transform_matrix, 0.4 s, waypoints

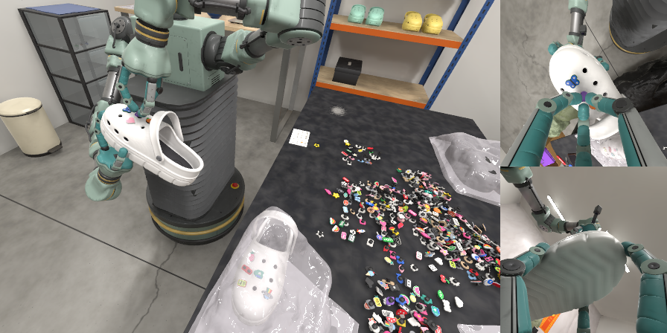R 465 127 232, -17 48 86, 87 -33 35, 117, tips 0 -64 148, 58 34 148, -59 34 148. L 453 178 308, 16 -27 -95, -98 6 -18, 8, tips 0 12 146, 10 -5 146, -11 -6 147. Camera 847 579 583, -73 -24 -64, -36 93 7
right matrix: -0.455 0.875 -0.168 0.465 -0.814 -0.332 0.478 0.127 0.362 0.354 0.862 0.232; gripper: 0.117; thumb: 0.000 -0.064 0.148; index: 0.058 0.034 0.148; middle: -0.059 0.034 0.148
left matrix: -0.107 -0.981 0.161 0.453 -0.960 0.060 -0.273 0.178 0.258 -0.184 -0.948 0.308; gripper: 0.008; thumb: 0.000 0.012 0.146; index: 0.010 -0.005 0.146; middle: -0.011 -0.006 0.147

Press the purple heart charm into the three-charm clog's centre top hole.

right matrix: -0.458 0.873 -0.170 0.465 -0.816 -0.336 0.471 0.126 0.354 0.355 0.865 0.232; gripper: 0.102; thumb: -0.002 -0.028 0.145; index: 0.026 0.017 0.146; middle: -0.014 0.002 0.141
left matrix: -0.097 -0.983 0.156 0.454 -0.962 0.053 -0.268 0.176 0.256 -0.176 -0.951 0.303; index: 0.010 -0.006 0.146
